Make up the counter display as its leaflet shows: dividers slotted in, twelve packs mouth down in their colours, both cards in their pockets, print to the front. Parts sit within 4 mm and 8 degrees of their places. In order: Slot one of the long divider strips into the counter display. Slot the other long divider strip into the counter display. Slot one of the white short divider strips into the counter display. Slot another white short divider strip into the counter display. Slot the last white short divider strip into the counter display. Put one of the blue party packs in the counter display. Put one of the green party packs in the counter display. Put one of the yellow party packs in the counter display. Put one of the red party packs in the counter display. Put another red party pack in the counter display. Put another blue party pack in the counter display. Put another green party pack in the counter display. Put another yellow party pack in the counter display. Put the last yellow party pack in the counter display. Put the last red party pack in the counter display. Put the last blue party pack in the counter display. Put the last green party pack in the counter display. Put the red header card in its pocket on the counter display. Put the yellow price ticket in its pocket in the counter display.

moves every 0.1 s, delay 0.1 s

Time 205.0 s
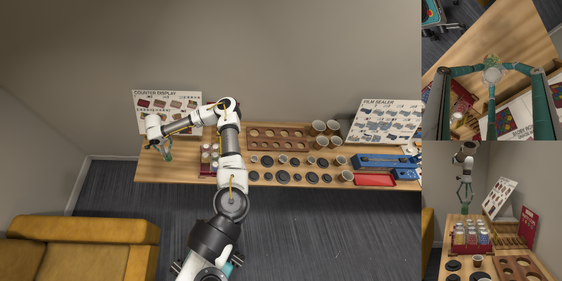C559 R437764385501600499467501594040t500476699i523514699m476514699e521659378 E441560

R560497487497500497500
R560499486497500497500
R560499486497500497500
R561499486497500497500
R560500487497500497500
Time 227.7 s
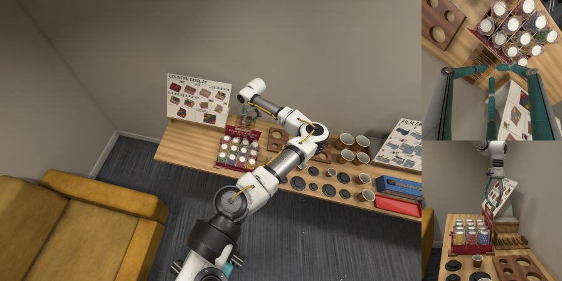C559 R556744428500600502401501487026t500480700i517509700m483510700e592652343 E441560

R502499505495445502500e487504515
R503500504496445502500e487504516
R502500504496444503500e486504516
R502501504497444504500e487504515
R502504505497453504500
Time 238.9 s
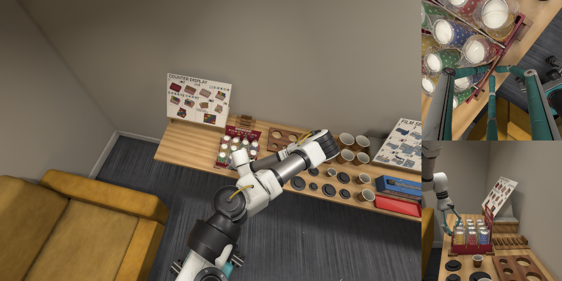C559 R542788373504597524479525405020t500482699i513509699m487509700e599651335 E441560

R499488499498500500500e496487504
R499477500496500500500e497474503
R499467502489501501500
R499460504484502503500
R499454507482503504500e493458499
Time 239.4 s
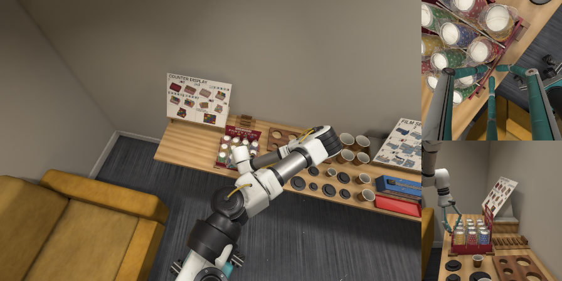C559 R542782372504598520479520404022t500483699i515509699m485509700e598644335 E441560

R499449510483502504500e495465495
R500444513486501503500e498472491
R501443514488500503500e501480489
R502451513490500502500e502490492
R501463509492500502500
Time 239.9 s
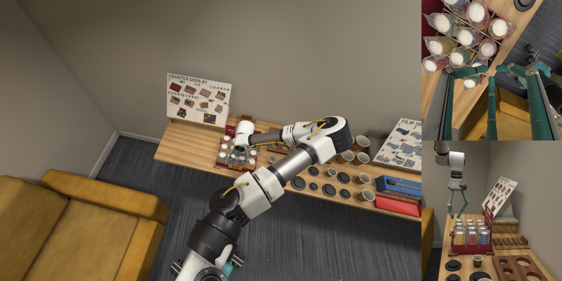C559 R542758377499600496476495403022t500483699i515509699m485509700e597628330 E441560

R500478505
hold
hold
hold
hold
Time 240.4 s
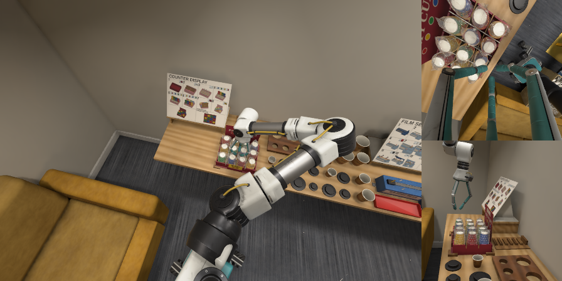C559 R542751378497599490477490403022t500483699i515509699m485509700e598627329 E441560

hold
hold
R500500499
hold
hold
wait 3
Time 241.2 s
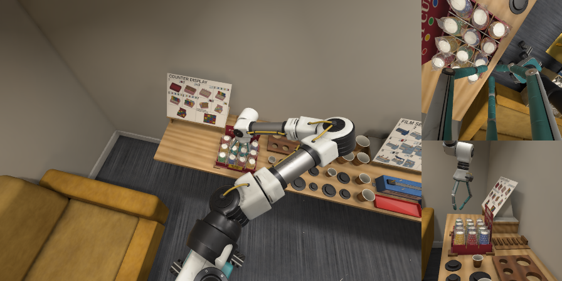C559 R542751378497599490477490403022t500483699i515509699m485509700e598627329 E441560

hold
hold
hold
hold
hold
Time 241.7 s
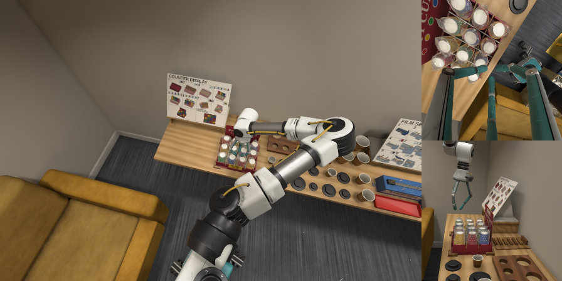C559 R542751378497599490477490403022t500483699i515509699m485509700e598627329 E441560

done
